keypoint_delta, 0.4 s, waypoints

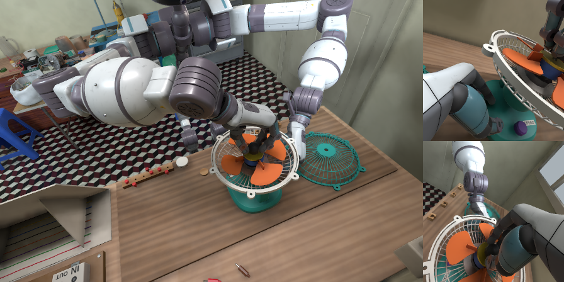R 53 430 366, 0 100 -1, 97 0 23, 22, tips 21 37 153, 33 79 154, 9 80 154. L 112 595 414, -78 60 -19, -34 -15 93, 19, tips 21 -30 153, 22 -85 155, 9 -54 93. Base. Camera 1454, -10 73 67, 99 13 0

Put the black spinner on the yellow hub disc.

R500503499517500519485500478t503511497i499494498m499495498 L501512497498501512504506496t500500500i493481501m500500500 B500500500
